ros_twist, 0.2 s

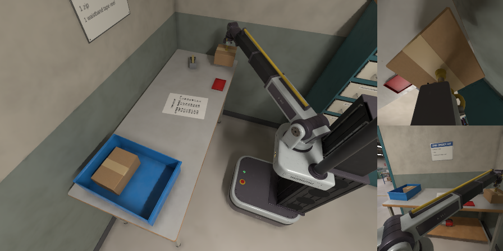R 636 -670 151, 10 -11 -99, -36 -93 7, 0. Camera 446 760 943, 21 -58 -79, -94 -34 0

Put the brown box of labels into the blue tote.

twist: {linear: {x: 0.002, y: 0.024, z: 0.222}, angular: {x: -0.21, y: -0.19, z: -0.09}}
gripper: {position: 0.000}
